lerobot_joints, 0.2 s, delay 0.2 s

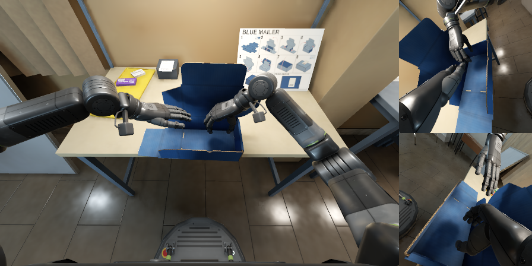R joints 55 30 -44 97 79 -85 -35, 465 -77 873, -2 -1 -100, 8 100 -1, 52, tips 15 13 124, 21 81 125, 4 81 125, -13 80 122, -27 82 109. L joints 83 56 -80 120 81 -56 5, 422 125 915, 0 -2 -100, -51 86 -1, 30, tips 55 -104 74, 27 -143 97, 4 -153 102, -18 -145 97, -39 -123 85. Torso joints 254. Base. Head 0 49. Camera 107 2 1334, 60 0 -80, 0 -100 0
{"right_j1.pos": 54.9, "right_j2.pos": 29.6, "right_j3.pos": -44.0, "right_j4.pos": 96.9, "right_j5.pos": 79.2, "right_j6.pos": -84.9, "right_j7.pos": -35.0, "right_grip.pos": 55, "right_thumb_x.pos": 15.0, "right_thumb_y.pos": 13.4, "right_thumb_z.pos": 124.3, "right_index_x.pos": 21.4, "right_index_y.pos": 81.0, "right_index_z.pos": 125.4, "right_middle_x.pos": 4.3, "right_middle_y.pos": 80.7, "right_middle_z.pos": 125.0, "right_ring_x.pos": -12.7, "right_ring_y.pos": 80.2, "right_ring_z.pos": 121.8, "right_little_x.pos": -27.5, "right_little_y.pos": 82.2, "right_little_z.pos": 109.2, "left_j1.pos": 82.5, "left_j2.pos": 56.3, "left_j3.pos": -80.2, "left_j4.pos": 120.4, "left_j5.pos": 81.4, "left_j6.pos": -55.5, "left_j7.pos": 5.2, "left_grip.pos": 31, "left_thumb_x.pos": 55.4, "left_thumb_y.pos": -103.6, "left_thumb_z.pos": 73.9, "left_index_x.pos": 26.7, "left_index_y.pos": -143.1, "left_index_z.pos": 96.8, "left_middle_x.pos": 3.9, "left_middle_y.pos": -153.4, "left_middle_z.pos": 101.8, "left_ring_x.pos": -17.6, "left_ring_y.pos": -144.7, "left_ring_z.pos": 97.2, "left_little_x.pos": -39.5, "left_little_y.pos": -123.1, "left_little_z.pos": 85.4, "t1.pos": 253.9, "forward.pos": 0.0, "left.pos": 0.0, "turn_left.pos": 0.0, "pan.pos": 0.0, "tilt.pos": 48.8}

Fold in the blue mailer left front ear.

{"right_j1.pos": 48.3, "right_j2.pos": 28.5, "right_j3.pos": -46.5, "right_j4.pos": 92.0, "right_j5.pos": 74.8, "right_j6.pos": -77.5, "right_j7.pos": -42.0, "right_grip.pos": 56, "right_thumb_x.pos": 15.1, "right_thumb_y.pos": 13.3, "right_thumb_z.pos": 124.5, "right_index_x.pos": 21.3, "right_index_y.pos": 80.7, "right_index_z.pos": 125.4, "right_middle_x.pos": 4.3, "right_middle_y.pos": 80.7, "right_middle_z.pos": 125.3, "right_ring_x.pos": -12.7, "right_ring_y.pos": 80.8, "right_ring_z.pos": 121.8, "right_little_x.pos": -27.5, "right_little_y.pos": 83.4, "right_little_z.pos": 109.3, "left_j1.pos": 83.3, "left_j2.pos": 56.7, "left_j3.pos": -80.4, "left_j4.pos": 120.0, "left_j5.pos": 81.8, "left_j6.pos": -56.4, "left_j7.pos": 5.3, "left_grip.pos": 31, "left_thumb_x.pos": 55.4, "left_thumb_y.pos": -103.7, "left_thumb_z.pos": 73.8, "left_index_x.pos": 26.9, "left_index_y.pos": -143.3, "left_index_z.pos": 96.3, "left_middle_x.pos": 3.9, "left_middle_y.pos": -153.5, "left_middle_z.pos": 101.7, "left_ring_x.pos": -17.6, "left_ring_y.pos": -145.1, "left_ring_z.pos": 96.8, "left_little_x.pos": -39.4, "left_little_y.pos": -123.1, "left_little_z.pos": 85.5, "t1.pos": 253.7, "forward.pos": 0.0, "left.pos": 0.0, "turn_left.pos": 0.0, "pan.pos": 0.0, "tilt.pos": 48.8}
